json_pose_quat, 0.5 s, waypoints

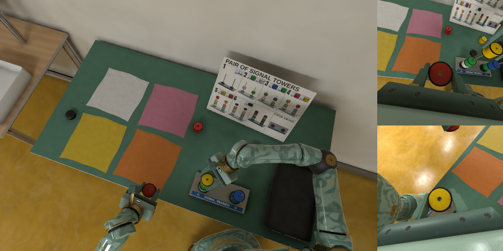R 453 57 1043, -15 64 -76, 97 24 1, 49. L 478 264 1075, 51 -43 -75, -65 -76 0, 49. Base. Camera 342 155 2005, 34 -10 -94, -28 -96 0
{"right": {"position": [0.453, 0.057, 1.043], "rotation": [0.272, -0.578, -0.738, -0.219], "gripper": 0.049}, "left": {"position": [0.478, 0.264, 1.075], "rotation": [0.124, 0.877, -0.322, 0.334], "gripper": 0.049}, "base": [0.000, 0.000, 0.000]}

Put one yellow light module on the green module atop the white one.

{"right": {"position": [0.453, 0.057, 1.004], "gripper": 0.044}, "left": {"gripper": 0.044}}
